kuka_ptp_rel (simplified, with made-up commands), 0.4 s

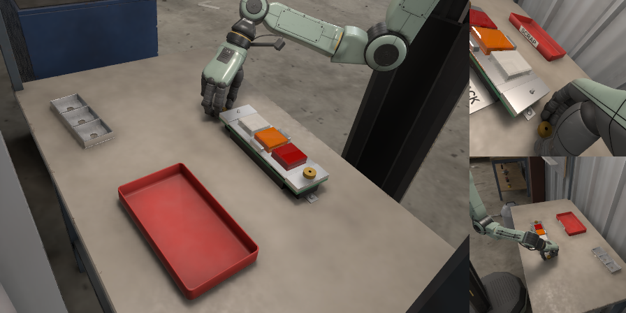R joints 61 5 97 34 -86 -64, 401 -331 19, 0 0 -100, 100 9 0, 36, tips 19 28 149, 31 84 150, 8 84 150, -13 48 78. Torso joints 761. Base. Camera 1071 214 597, -61 -44 -65, -65 75 10

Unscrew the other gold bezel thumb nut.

PTP_REL {A1 0.05, A2 0.38, A3 3.58, A4 -0.06, A5 -3.32, A6 2.16}
GRIP(35.0)
SET_thumb({thumb_x -0.2, thumb_y 1.2, thumb_z 0.0})
SET_middle({middle_x 0.0, middle_y -1.0, middle_z 0.7})
SET_ring({ring_x 0.0, ring_y 0.2, ring_z 1.1})
